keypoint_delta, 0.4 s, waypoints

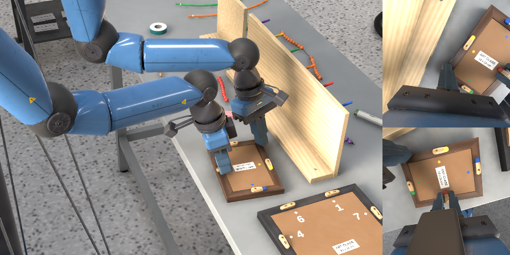R 76 915 1049, 26 96 5, 20 0 -98, 17. L 168 916 1142, 24 96 -11, -79 13 -59, 0. Base. Camera 946, 0 61 79, 100 0 0

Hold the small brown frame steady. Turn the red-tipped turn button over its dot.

R501497500490501544508501456 L500502500499499499499500499 B500500500
